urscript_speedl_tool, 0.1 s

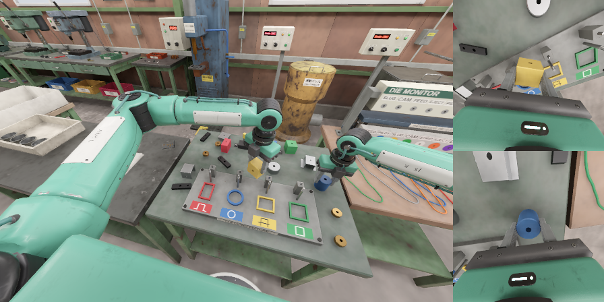R 398 514 364, -1 100 0, 97 1 -25, 46. L 112 420 367, 0 100 0, 64 0 -77, 50. Base. Camera 555, 0 69 73, 100 0 0

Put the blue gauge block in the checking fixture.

speedl(in_tool([0.000, 0.000, 0.000, 0.00, 0.00, 0.00]), a=5) # right
rq_move(171) # right
speedl(in_tool([-0.047, 0.099, -0.059, 0.01, 0.00, -0.74]), a=5) # left
rq_move(162) # left
set_base([0.000, 0.000, 0.00])
